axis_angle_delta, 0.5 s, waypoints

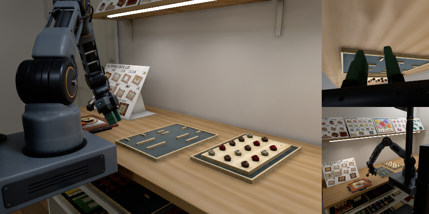R 403 250 867, 19 -38 -90, 88 48 -1, 30. Base. Camera -180 -663 1165, 66 71 -22, 73 -68 -1

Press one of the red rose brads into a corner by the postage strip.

position: 5.9 -17.9 -0.2; rotation: 0.34 0.28 0.90 23.3
base: 0.0 0.0 0.0
